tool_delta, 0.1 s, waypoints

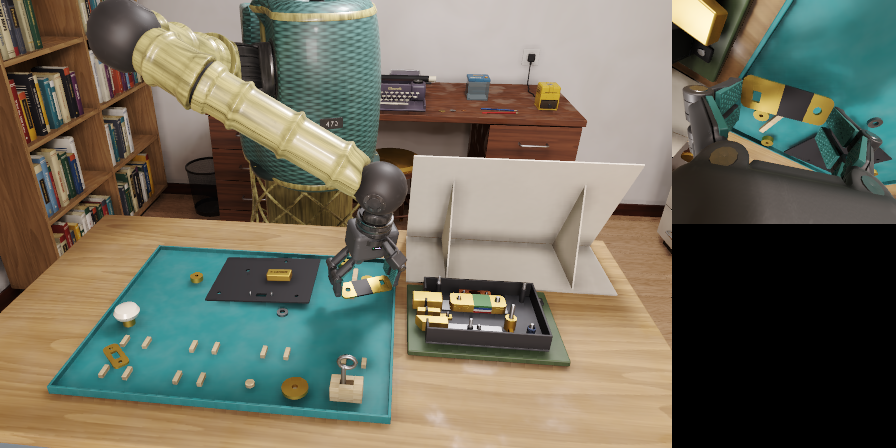R 50 587 860, -9 96 26, -95 -1 -31, 100. Base. Camera 641, 0 48 88, 100 0 0

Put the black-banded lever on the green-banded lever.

R511483483491504467490 B501500500
